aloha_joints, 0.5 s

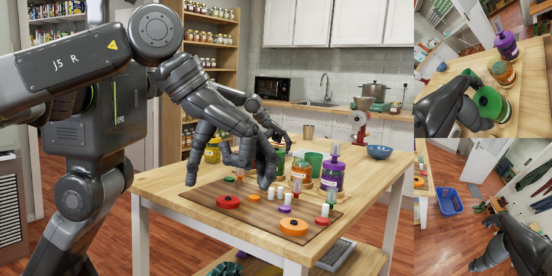R joints 72 82 -50 115 86 -75 18, 413 -364 316, 0 0 -100, 97 26 0, 91, tips 15 -6 124, 24 100 125, 6 100 125, -10 41 66, -21 39 60. L joints 81 86 -97 84 82 -38 17, 444 588 130, 1 -3 -100, -97 -25 0, 72, tips 12 -5 124, 24 -91 125, 6 -91 125, -10 -42 56, -22 -42 51. Torso joints 389. Base. Camera 497 -830 480, -24 95 -21, 97 25 3
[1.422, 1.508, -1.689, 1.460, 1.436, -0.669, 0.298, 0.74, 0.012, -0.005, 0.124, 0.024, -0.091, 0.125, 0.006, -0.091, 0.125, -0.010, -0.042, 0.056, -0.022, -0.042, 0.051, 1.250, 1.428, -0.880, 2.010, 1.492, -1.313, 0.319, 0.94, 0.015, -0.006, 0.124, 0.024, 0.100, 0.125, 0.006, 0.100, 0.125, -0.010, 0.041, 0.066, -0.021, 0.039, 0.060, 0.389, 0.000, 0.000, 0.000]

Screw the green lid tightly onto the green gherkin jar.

[1.313, 1.411, -1.605, 1.145, 2.188, -0.824, -0.934, 0.59, 0.019, -0.055, 0.112, 0.022, -0.065, 0.123, 0.005, -0.065, 0.120, -0.011, -0.042, 0.057, -0.022, -0.042, 0.051, 1.253, 1.424, -0.880, 2.009, 1.490, -1.318, 0.322, 0.95, 0.015, -0.006, 0.125, 0.024, 0.100, 0.125, 0.006, 0.100, 0.125, -0.010, 0.041, 0.066, -0.021, 0.039, 0.060, 0.389, 0.000, 0.000, 0.000]
